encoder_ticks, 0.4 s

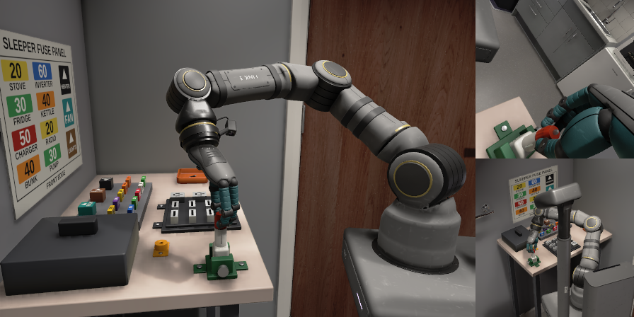R joints 43 54 84 91 163 -81 94, 409 151 969, -1 -1 -100, -58 81 -1, 12, tips 14 26 104, 20 50 105, 5 52 104. Torso joints 496. Base. Camera 314 629 1188, 14 -96 -24, -99 -15 2
2540,2664,3002,3082,3899,1125,3116,12,14,26,104,20,50,105,5,52,104,496,0,0,2048

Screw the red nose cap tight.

2827,2610,3188,3384,3733,1522,3756,0,13,32,103,19,48,105,5,50,104,496,0,0,2048
